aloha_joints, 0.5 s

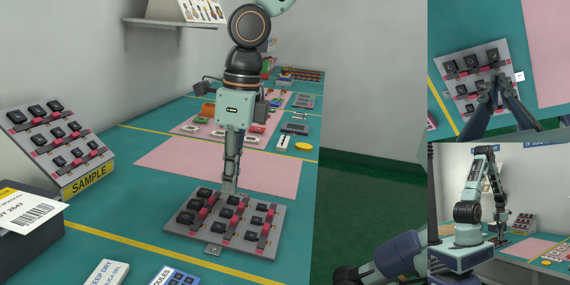R joints -21 32 -1 111 1 36 19, 460 164 46, 1 1 -100, 1 -100 -1, 5. Torso joints 307. Base. Camera 330 708 330, 28 -90 -34, -94 -32 8
[-0.369, 0.564, -0.014, 1.935, 0.025, 0.633, 0.327, 0.04, 0.307, 0.000, 0.000, 0.000]

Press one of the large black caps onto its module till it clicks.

[-0.334, 0.667, -0.014, 1.760, 0.025, 0.705, 0.294, 0.05, 0.307, 0.000, 0.000, 0.000]
